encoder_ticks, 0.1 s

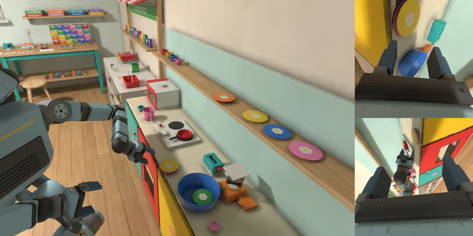R joints 113 18 -127 129 -8 -35 28, 441 58 212, 39 82 -42, -18 -38 -91, 94. L joints 15 65 -34 136 8 -101 1, 457 439 123, 57 55 -61, 44 43 79, 56. Torso joints 120. Camera 932 -343 872, -33 80 -50, 92 38 1
3333,2256,599,3511,1959,1652,2368,94,2217,2784,1663,3592,2143,901,2058,56,120

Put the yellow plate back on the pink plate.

3332,2255,598,3511,1959,1651,2368,94,2245,2788,1669,3621,2171,863,2050,87,121
